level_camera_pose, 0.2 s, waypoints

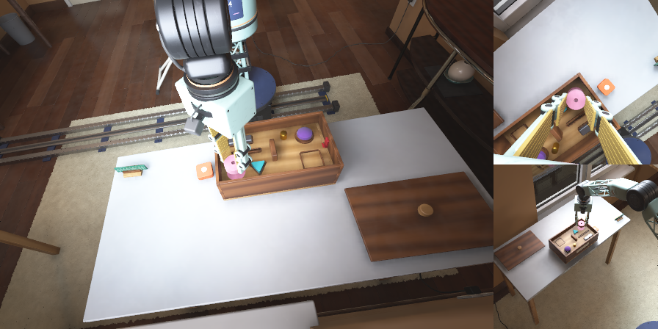R -86 494 331, -1 100 1, -78 -1 62, 46. Camera 1363, -9 84 53, 99 10 0
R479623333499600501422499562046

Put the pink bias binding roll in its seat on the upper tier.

R479624333500600501422499562043
